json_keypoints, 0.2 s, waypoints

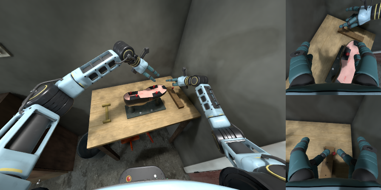R 684 -306 109, 75 23 -62, 29 -96 0, 112, tips 19 -67 131, 19 66 131, -19 17 131, -19 -17 131. L 611 -76 254, 39 -52 -76, -80 -60 0, 112, tips 19 67 131, 19 -66 131, -19 -66 131, -19 66 131. Base. Head -5 49. Camera 133 -8 598, 66 -5 -75, -8 -100 0
{"right": {"points": [594.1, -333.3, 183.1, 665.1, -242.7, 109.1, 703.5, -368.7, 108.7], "thumb": [18.5, -66.5, 130.8], "index": [18.6, 66.0, 131.1], "middle": [-18.6, 17.2, 131.5], "ring": [-18.6, -16.9, 130.6]}, "left": {"points": [564.0, -14.2, 345.6, 558.2, -116.0, 254.3, 663.3, -36.7, 254.1], "thumb": [18.6, 66.6, 130.9], "index": [18.6, -66.0, 131.3], "middle": [-18.6, -65.8, 131.1], "ring": [-18.6, 65.8, 131.2]}, "base": [0.0, 0.0, 0.000], "head": [-0.082, 0.849]}

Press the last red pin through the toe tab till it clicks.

{"right": {"points": [603.7, -327.7, 150.2, 678.5, -241.0, 75.4, 711.2, -368.3, 76.0], "thumb": [18.6, -66.1, 131.8], "index": [18.6, 65.7, 131.0], "middle": [-18.6, 16.9, 131.4], "ring": [-18.6, -16.5, 130.9]}, "left": {"points": [563.9, -14.4, 345.2, 558.0, -116.2, 253.9, 663.2, -36.9, 253.7], "thumb": [18.6, 65.9, 131.1], "middle": [-18.6, -66.4, 131.0], "ring": [-18.6, 66.1, 131.1]}, "base": [0.1, 0.1, 0.000]}
